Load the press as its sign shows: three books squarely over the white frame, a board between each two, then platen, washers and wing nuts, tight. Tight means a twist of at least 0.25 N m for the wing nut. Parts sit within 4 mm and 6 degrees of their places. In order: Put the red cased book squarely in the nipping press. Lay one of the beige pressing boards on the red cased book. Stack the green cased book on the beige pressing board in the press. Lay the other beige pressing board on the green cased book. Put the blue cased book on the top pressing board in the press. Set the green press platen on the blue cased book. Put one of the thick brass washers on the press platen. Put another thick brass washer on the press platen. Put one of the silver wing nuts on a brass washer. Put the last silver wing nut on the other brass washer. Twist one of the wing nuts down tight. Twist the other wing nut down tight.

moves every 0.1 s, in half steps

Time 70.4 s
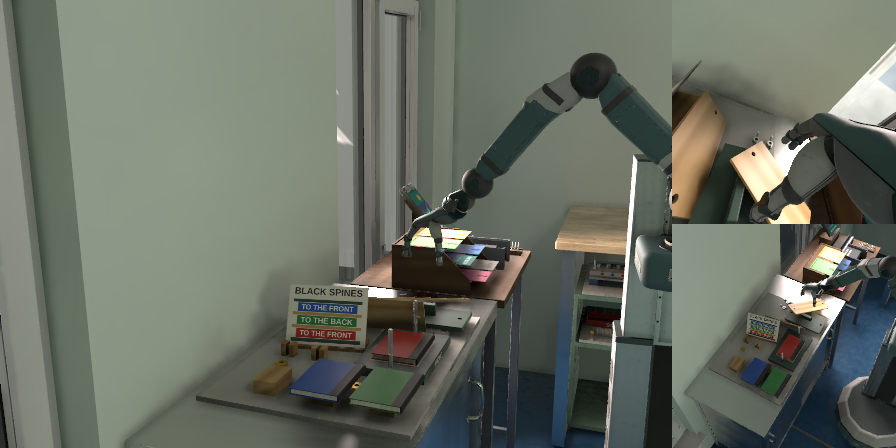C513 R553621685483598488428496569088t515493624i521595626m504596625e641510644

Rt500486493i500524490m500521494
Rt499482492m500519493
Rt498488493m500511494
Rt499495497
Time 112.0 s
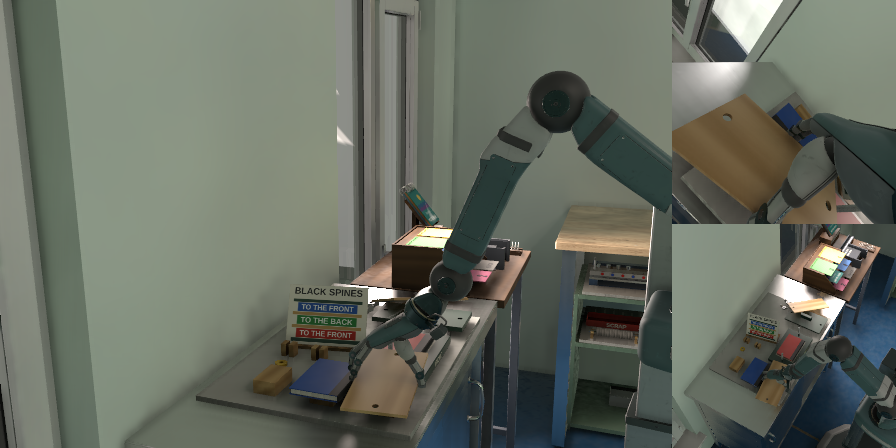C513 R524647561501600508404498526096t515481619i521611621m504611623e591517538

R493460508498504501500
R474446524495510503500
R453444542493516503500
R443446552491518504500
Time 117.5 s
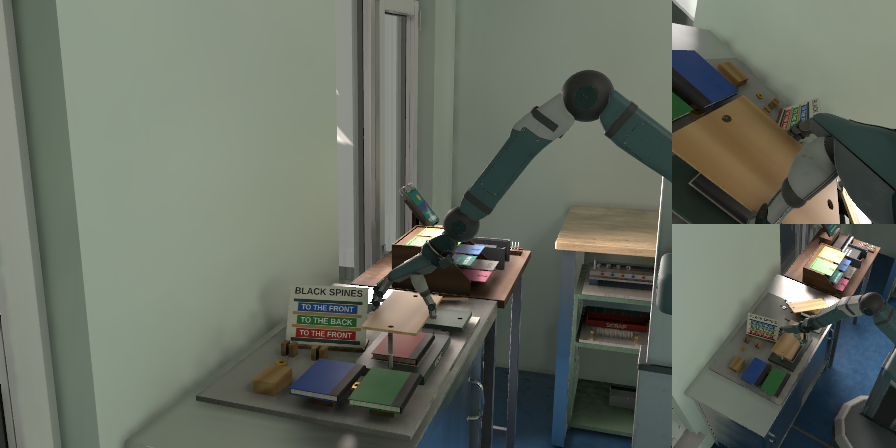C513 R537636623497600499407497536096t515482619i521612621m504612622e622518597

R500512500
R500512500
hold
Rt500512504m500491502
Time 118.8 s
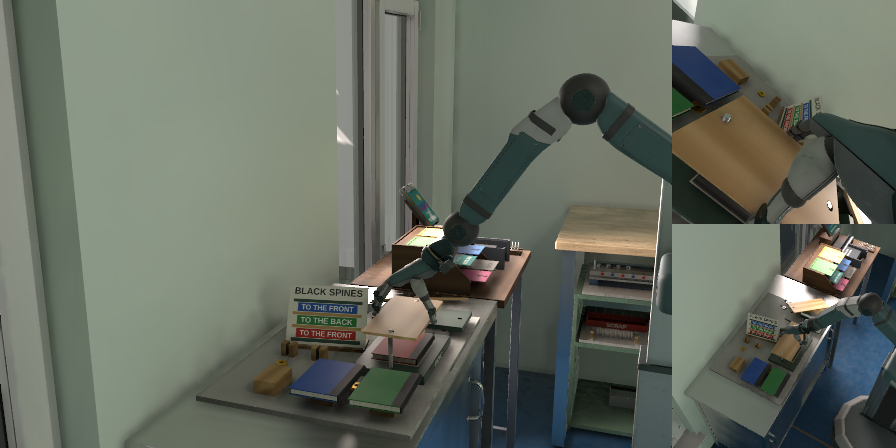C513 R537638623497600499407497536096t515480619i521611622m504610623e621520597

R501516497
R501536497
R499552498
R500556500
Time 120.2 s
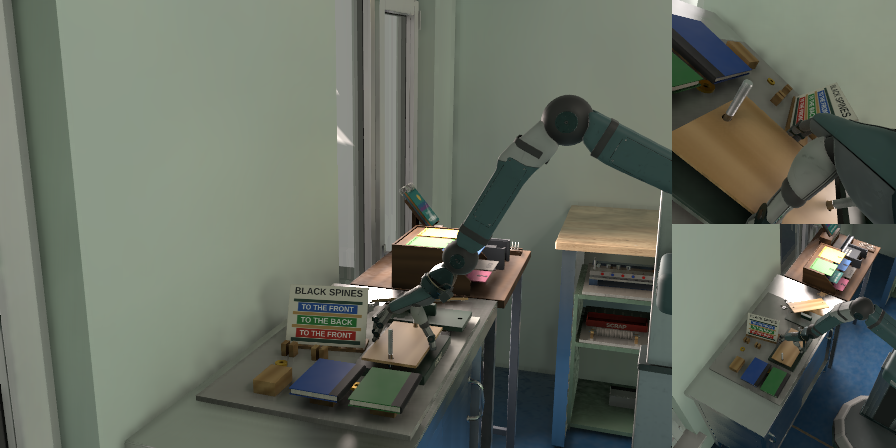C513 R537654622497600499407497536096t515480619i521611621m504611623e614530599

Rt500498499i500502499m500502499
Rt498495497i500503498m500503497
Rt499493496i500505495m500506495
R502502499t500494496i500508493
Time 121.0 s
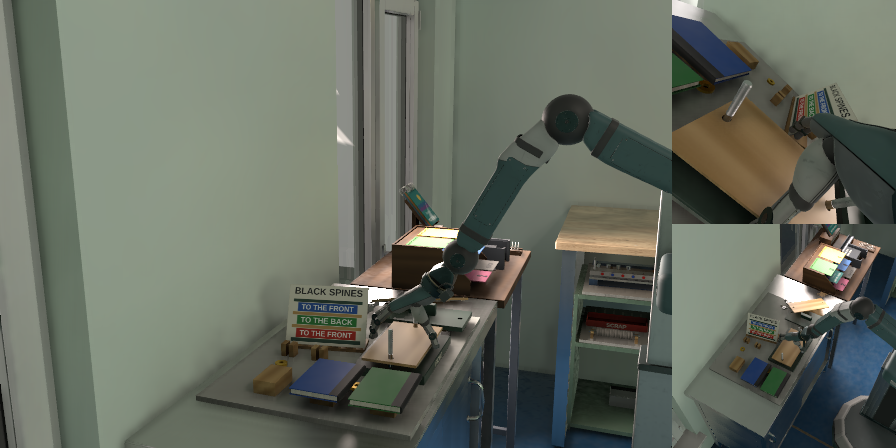C513 R537653622497600499407497536096t515475615i521619616m504619618e615529599

R500460500
R500446500
R502438499
R500436500
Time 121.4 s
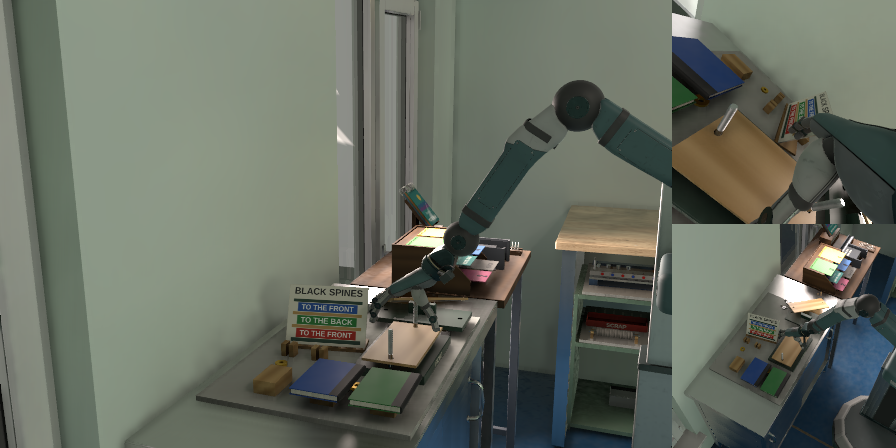C513 R537642622496600499407497536096t515475616i521618617m504619618e619523598

R500442500
R500456500
R500474500
R500490500
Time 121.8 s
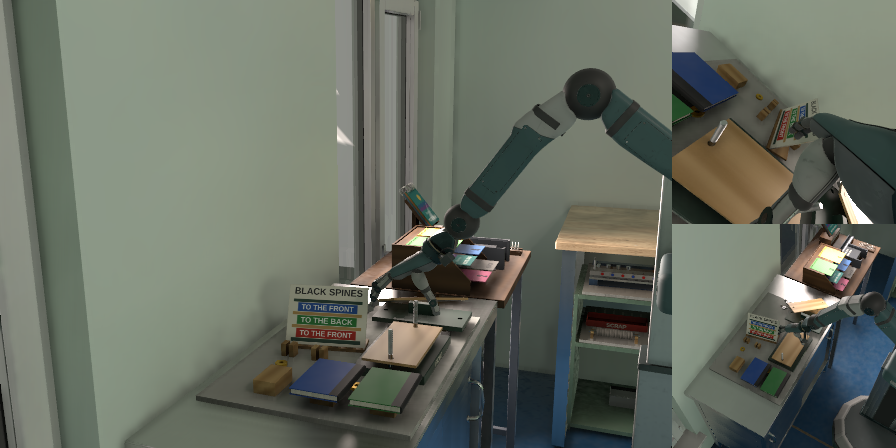C513 R537634623497600499407497536096t515475616i521618617m504619618e623517596

hold
hold
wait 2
B504500499
B515500496
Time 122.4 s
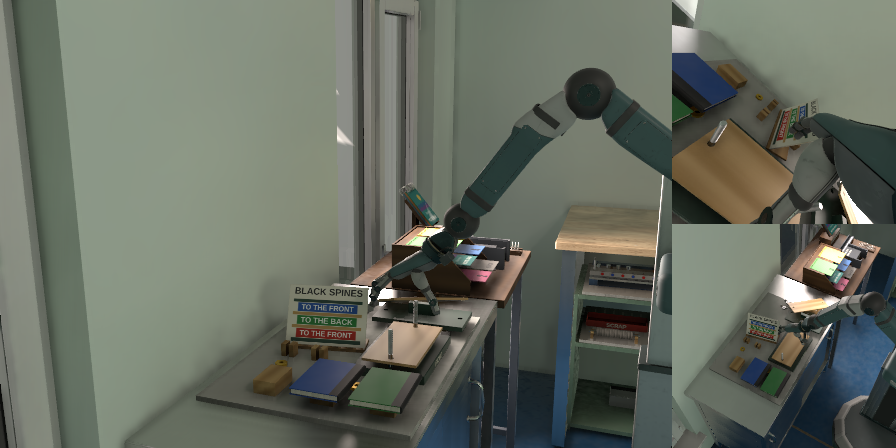C513 R537634622497600499407497536096t515475616i521618617m504619618e623517596

B531500492
B546499487
B555499484
R499500498 B558499484
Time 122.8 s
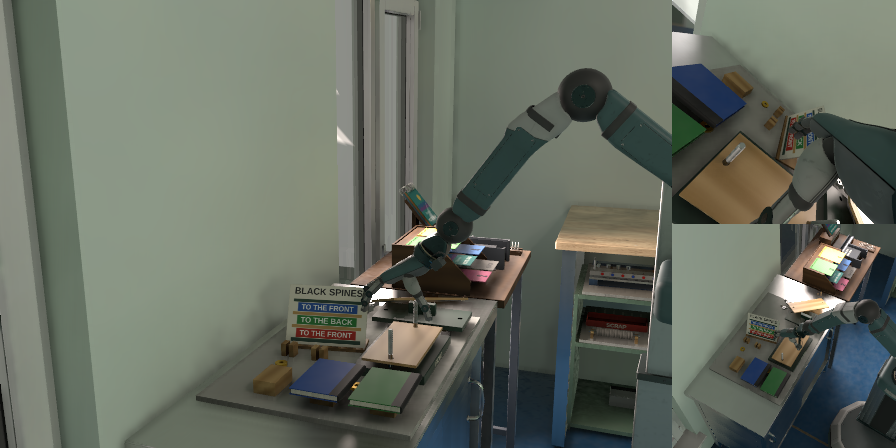C513 R531634612497600499408497539096t515475616i521618617m504619618e616517583

B554499486
B544499488
B530500492
hold
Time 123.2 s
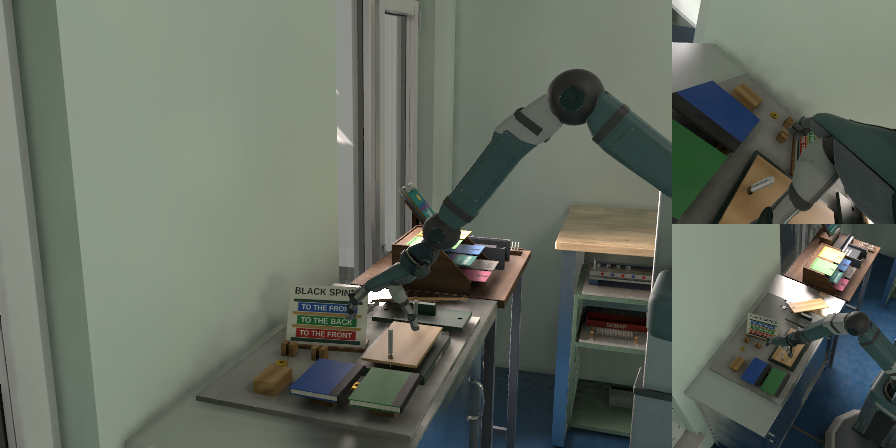C513 R523634600497600500409497542096t515475616i521618617m504619618e608517569

hold
hold
hold
hold
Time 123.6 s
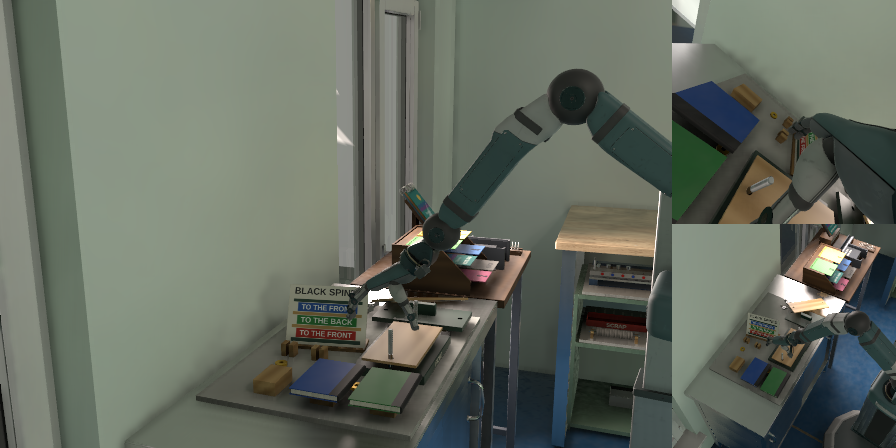C513 R524634601496600499409497542096t515475616i521618617m504619618e608517569

hold
hold
hold
hold
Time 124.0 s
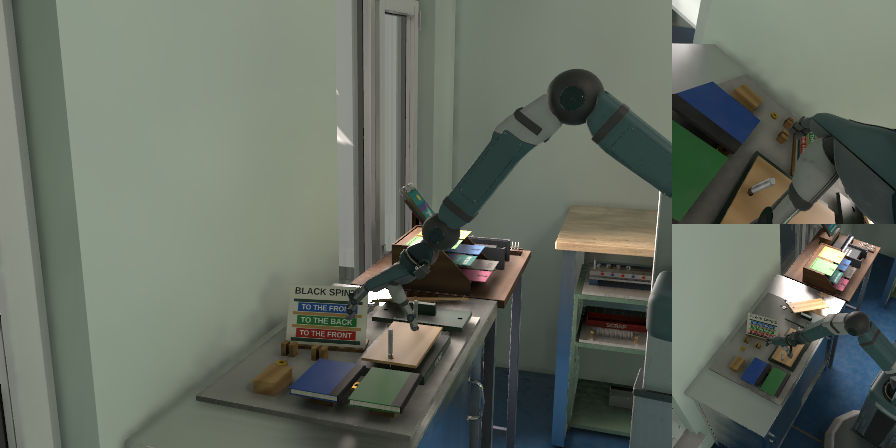C513 R524634600497600499409497542096t515475616i521618617m504619618e608517569

hold
hold
hold
hold
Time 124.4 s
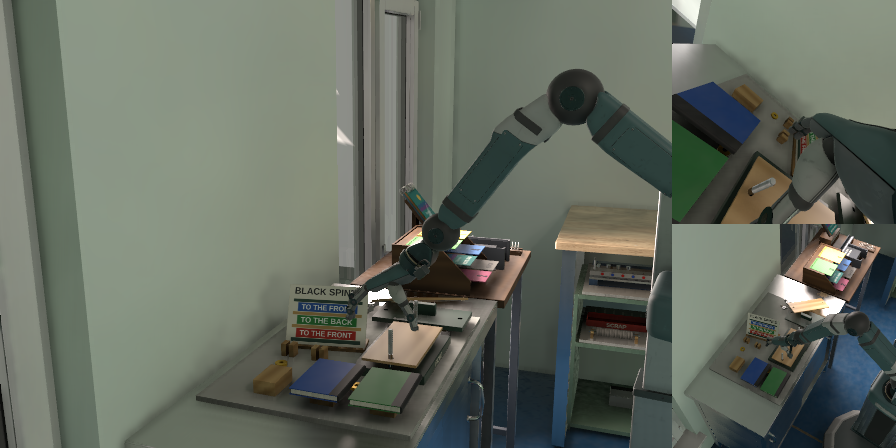C513 R524634600497600499409497542096t515475616i521618617m504619618e608517569

R501500482498498501500t500502501i500495503m500495503
R501500460496498502500t500505503
R503500435495496503500i500495503m500495503
R504502414495494503500i500496503m500496503
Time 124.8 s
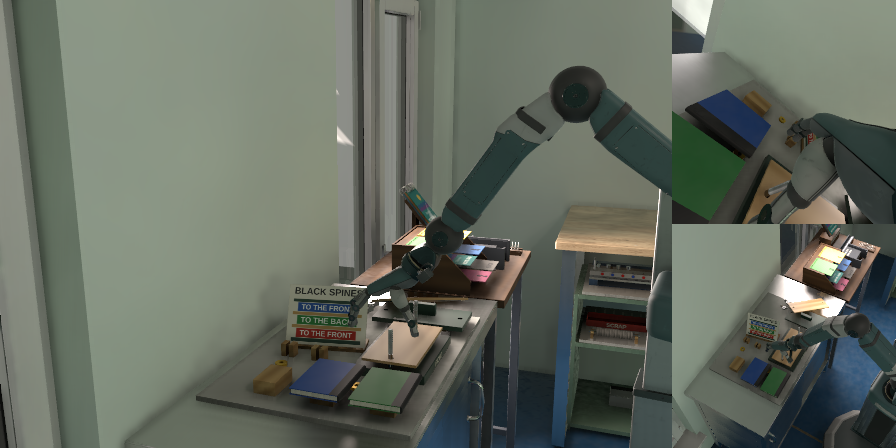C513 R524634591495600497408497540096t515479618i521613620m504614621e608516566

R505502401493492503500t501503501i500497502
R503502397492492502500t501502501
R502502400492492502500t500502502
R503506411492494502500t500502501
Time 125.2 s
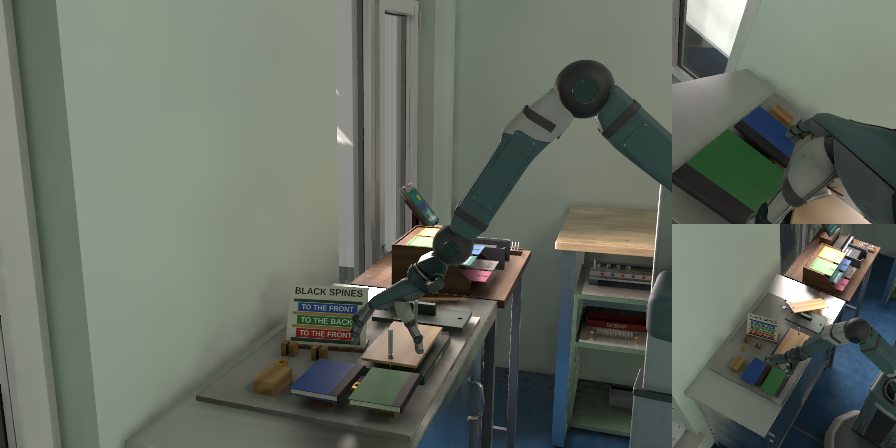C513 R525635571494599492406497535096t515481620i521611621m504611623e608513558

R503516439494496501500t500501500i500498501m500498500
R501526469t500502500i500500501m500499500
R499520489
Rm500501500
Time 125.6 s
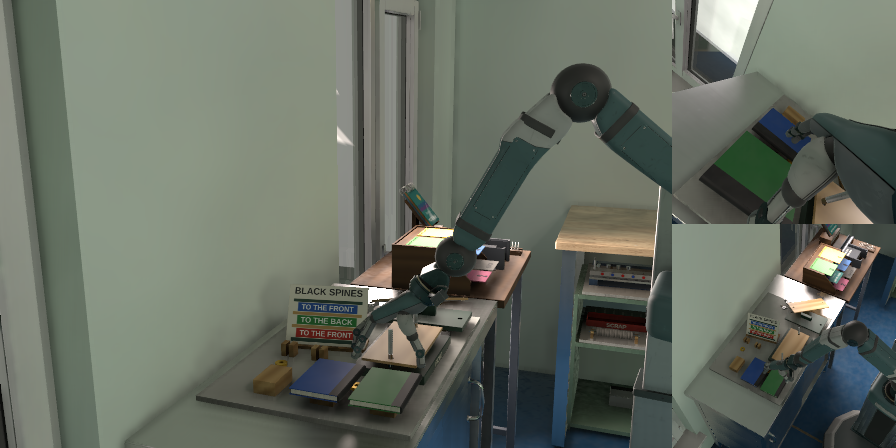C513 R525638565494599489406498534096t515483620i521611622m504610623e606515555

Ri500499500
Ri500501499
Ri500500499
hold
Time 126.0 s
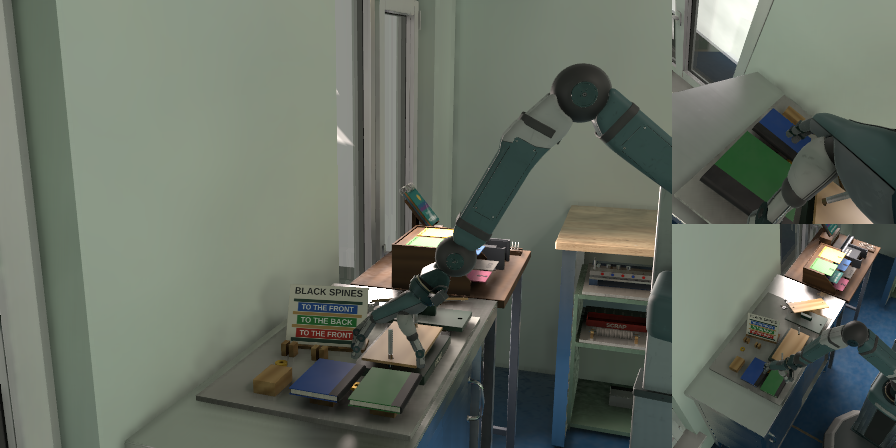C513 R525638565494599489406498534096t515484620i521611622m504611623e606515555

hold
hold
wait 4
R498516501
R498532501501500502500
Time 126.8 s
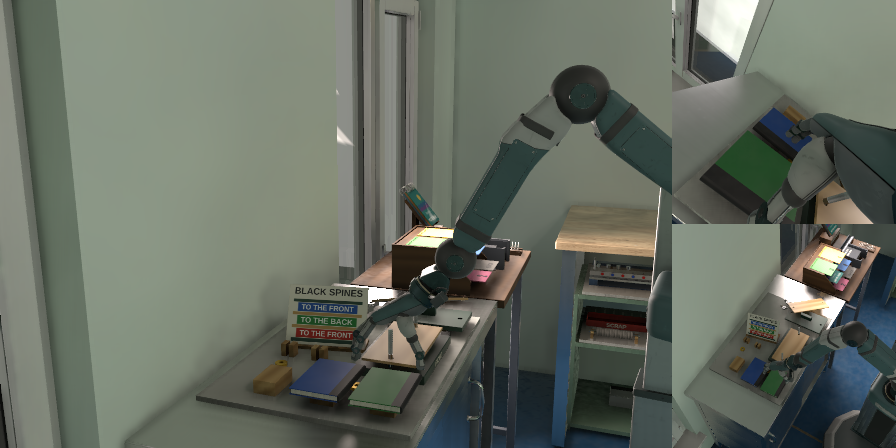C513 R525640565494599489406498534096t515484620i521610621m504611623e605515555

R498546501
R498552501
R498548501
R500538500
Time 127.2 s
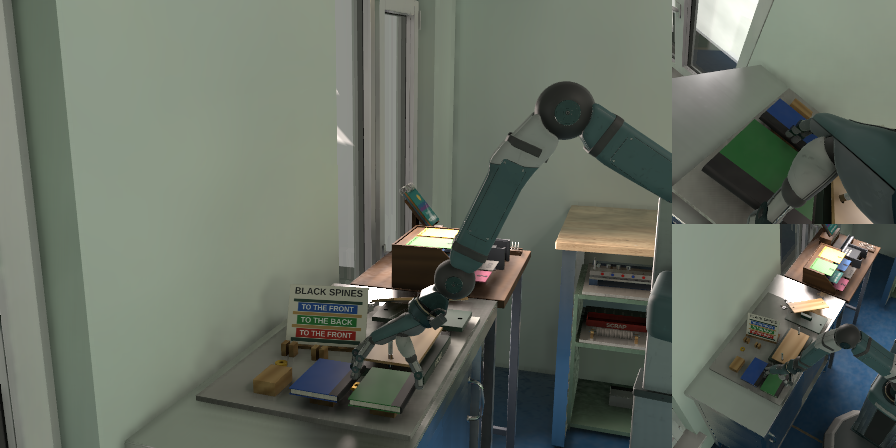C513 R524650565493599490406497534096t515484620i521610621m504611623e600522556

R500526500
R501520502
R500512500
hold
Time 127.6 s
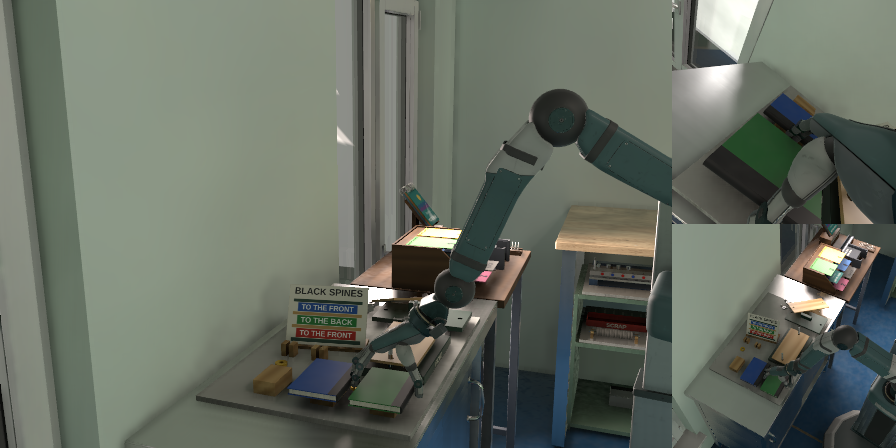C513 R524654565493599490406497534096t515484620i521610621m504611623e597525557

hold
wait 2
Rt500503502i500496502m500495502
hold
Rt500503502i500496502m500495502
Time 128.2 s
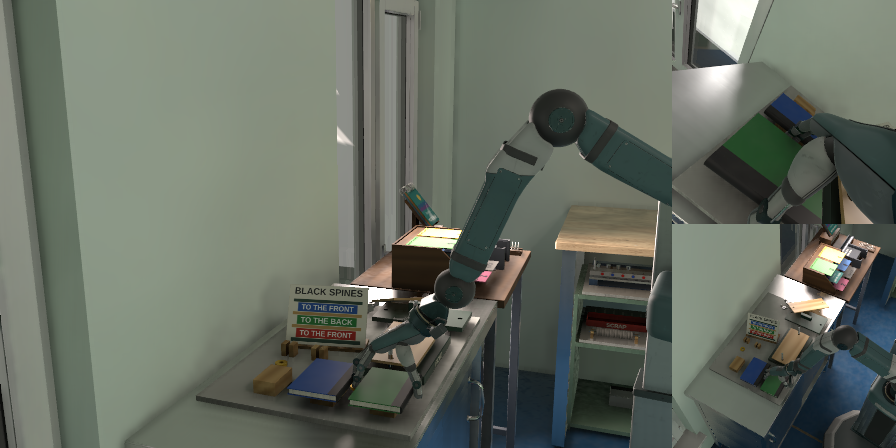C513 R524654565493599490406497534096t515486622i521608623m504607625e597525557

Rt500503502i500497502m500496501
Rt500503501i500502499m500496500
Rt501500500m500494500
Rt500507502i500495501m500498500
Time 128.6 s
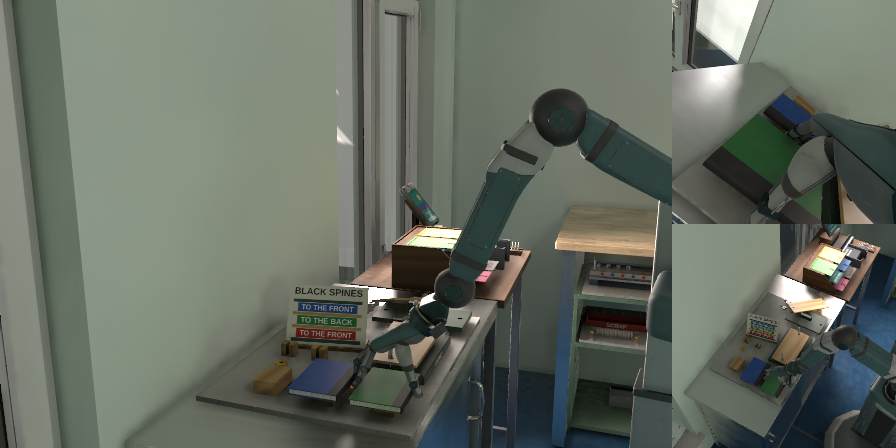C513 R524653565493599490406497534096t515484621i521608623m504604625e597525557

Rt500521505i500488503m500495501
Rt500534505i500481504m500491501
Rt500537505i500480504m500490501
R501494502t501539506i500478505m500487501
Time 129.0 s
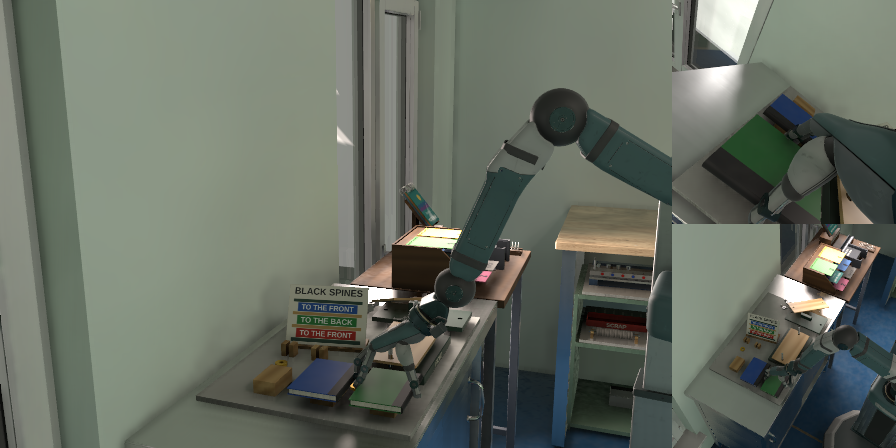C513 R524653565493599490406497534096t515488623i521605624m504603625e598525556

R501474502i499478505
R502450504503496497500m500486500
R504434509507490492500
R507440515513482485500
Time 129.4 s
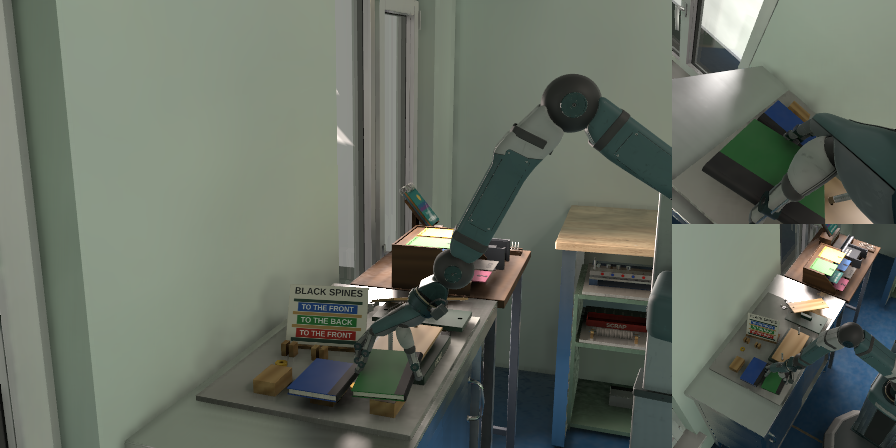C513 R525643567497600493404499529096t515488623i521604625m504603625e602519556

R508460518516476482500
R510478522517474479500
R511486524517472479500
R511484524515472480500
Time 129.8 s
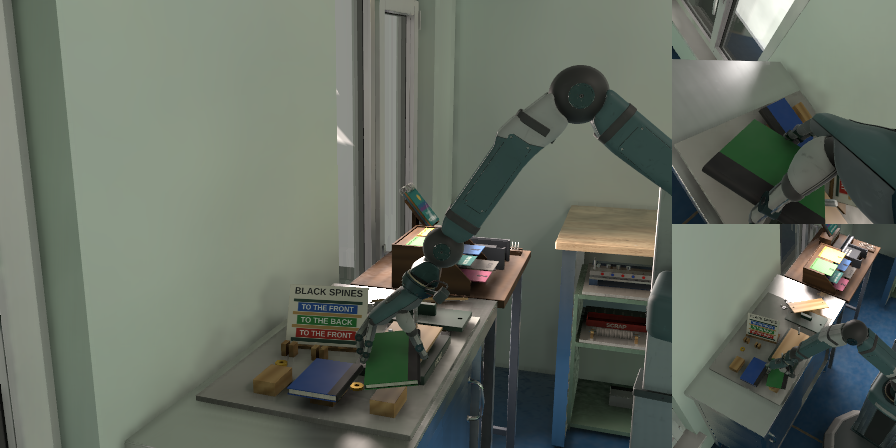C513 R528639571512599506401511511096t515488623i521604625m504603625e605515557

R510484522515470480500
R510484522513470481500
R512486521512470479500
R513486523510468480500
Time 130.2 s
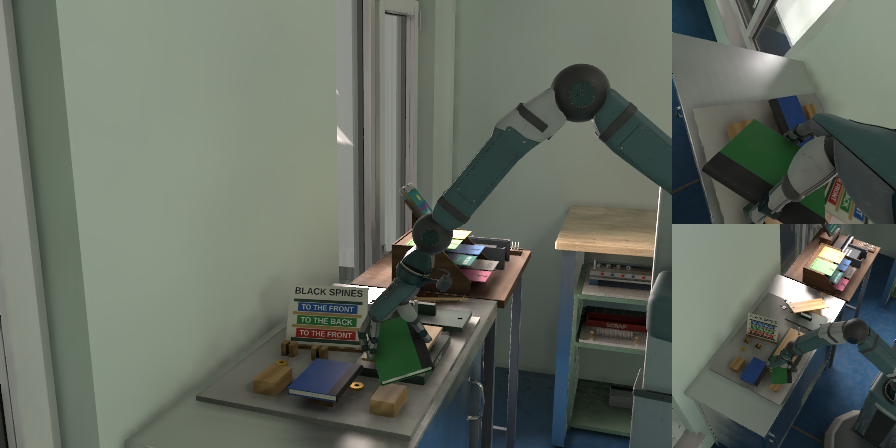C513 R531636576523595518404525492096t515488623i521604625m504603625e606515558

R513486523510468480500
R513486523509468481500
R513486523509468481500
R513484523507468481500
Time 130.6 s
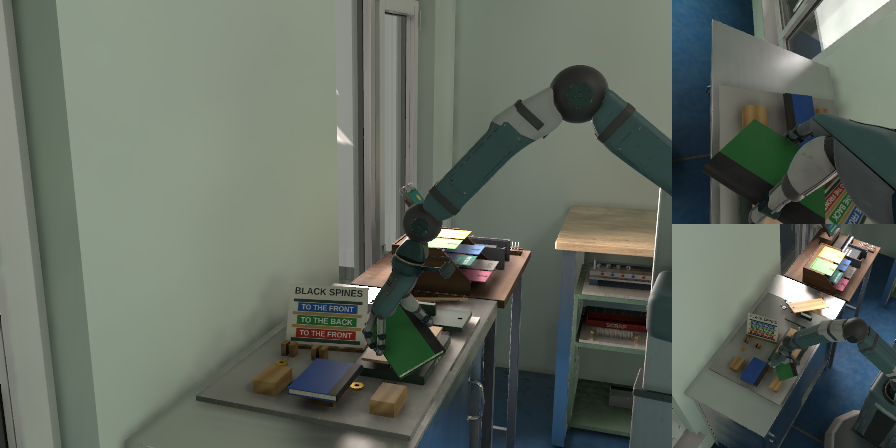C513 R534633581531590531412539472096t515488623i521604625m504603625e606515559

R514486525505468482500
R514486525504468480500
R514486525502466481500
R515484522502466481500
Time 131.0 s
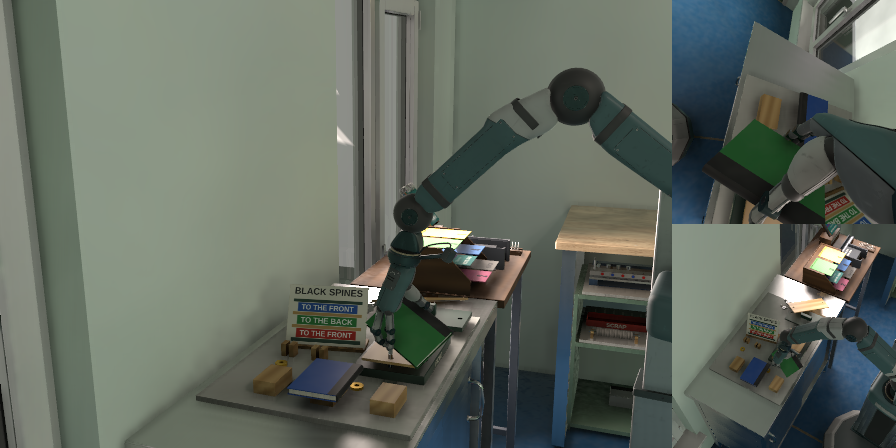C513 R537630587534585541427551454096t515488623i521604625m504603625e605516561

R515484524501466482500
R515484524501466482500
R515486524498466481500
R515486524496466482500
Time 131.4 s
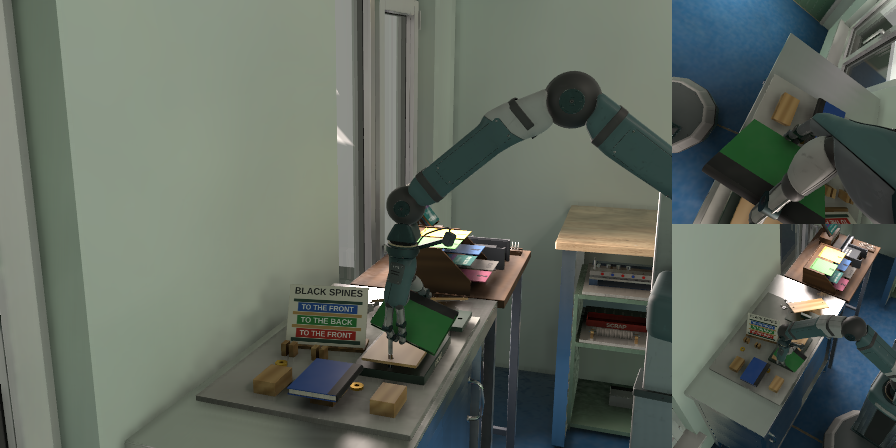C513 R540627592533581549448559438096t515488623i521604625m504603625e605518563

R515484524497466484500
R516484526495466485500
R516484526492466484500
R514484526492466484500
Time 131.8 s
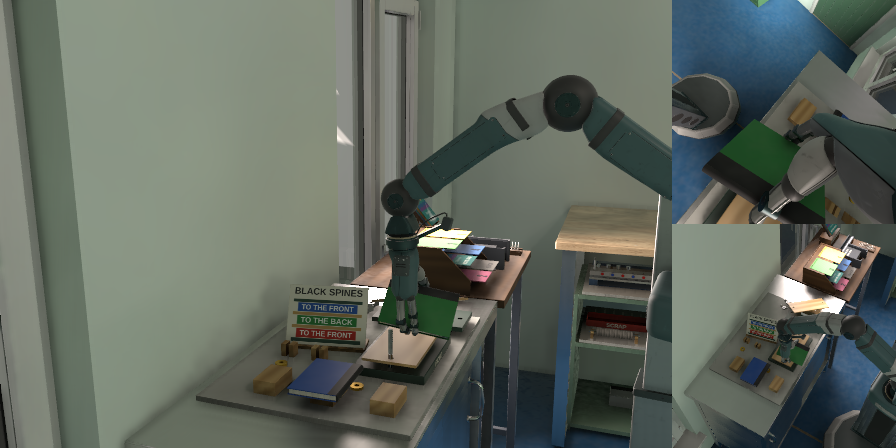C513 R543623597530579553472560425096t515488623i521604625m504603625e604520566

R515484524491466485500
R515484524489468485500
R516484526489468485500t500537504i498481504m501485500
R516484526487468486500
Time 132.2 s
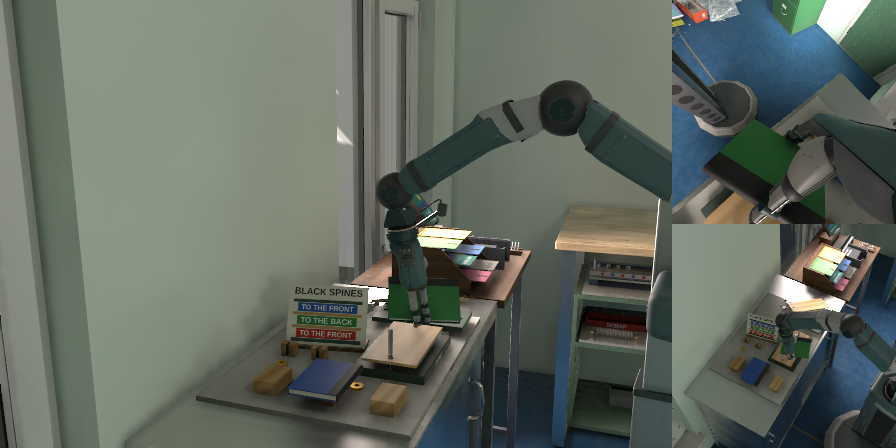C513 R546620603525581553497556417096t515488623i521604625m504603625e603522569

R516482526485466487500
R516482526483468486500
R516482526483468486500
R514484526482470489500
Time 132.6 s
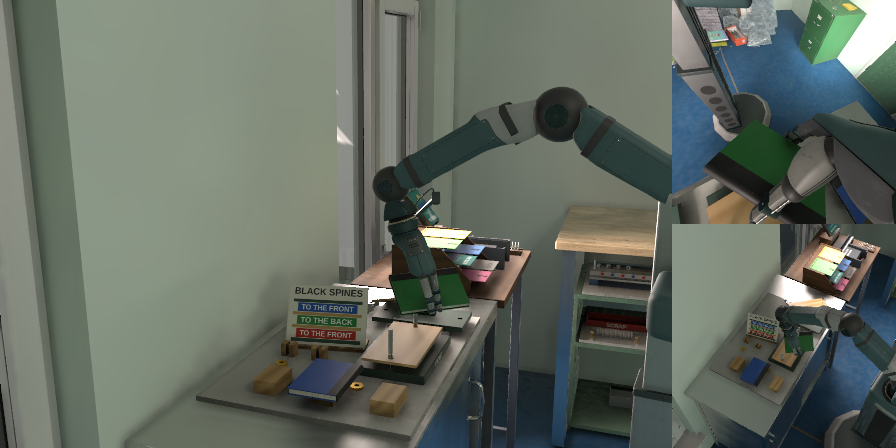C513 R549617608520585548522544413096t514489623i521604625m504604625e603525573

R514482526480470490500
R516482526478470490500
R516482526478470490500
R515484528477472493500
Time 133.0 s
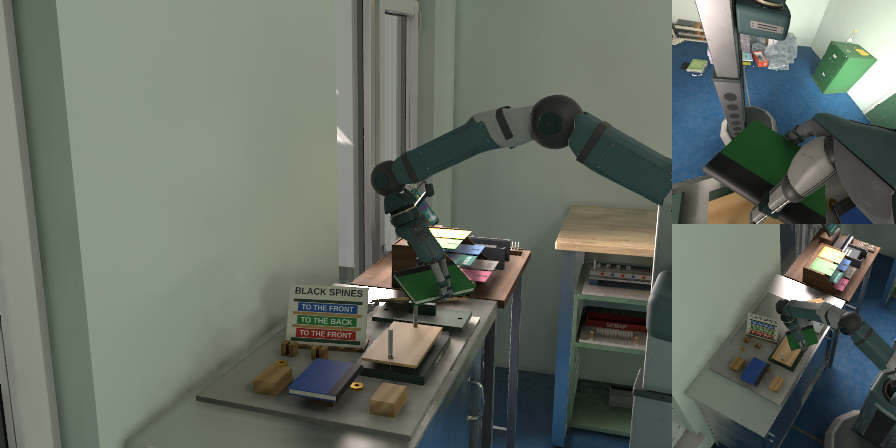C513 R553614614517591538543528414096t514489623i521604625m504604625e602529577

R515482528475472494500
R515482528475474494500
R514482526473474495500
R515490528471474496500
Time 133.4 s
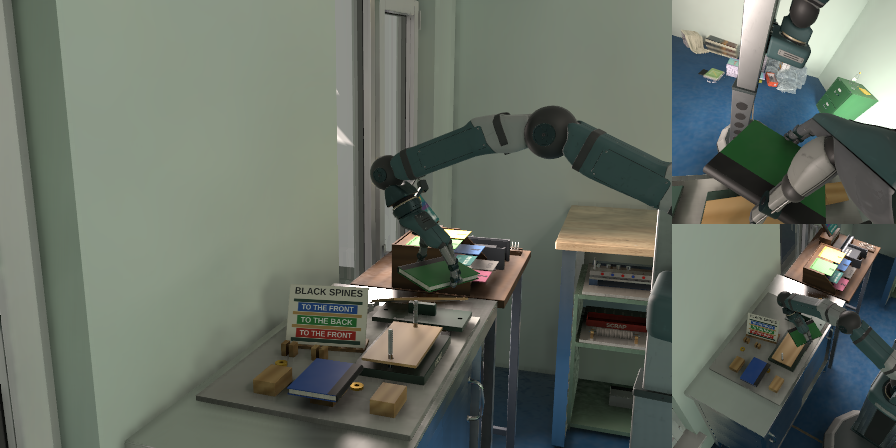C513 R556610620514596523560510421096t514489623i521604625m504604625e602534582

R515502528470476496500
R513528523475480498500
R507562515484488499500
R503574505493494499500
